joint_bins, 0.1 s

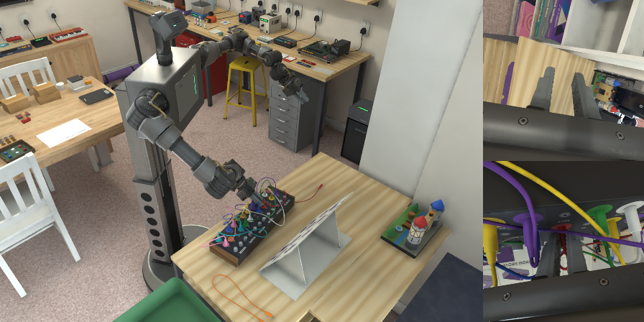R joints 53 10 -114 93 -30 -87 148, 477 -68 877, 76 -10 -64, 11 99 -1, 10. L joints 69 78 -82 109 -36 -27 -4, 573 500 1127, 71 0 -71, 66 -34 67, 24. Torso joints 924. Base. Camera 755 -1297 2115, -23 75 -62, 96 28 -2

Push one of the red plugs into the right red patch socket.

128 128 127 128 128 127 129 0 128 128 128 128 128 128 128 56 128 128 128 128
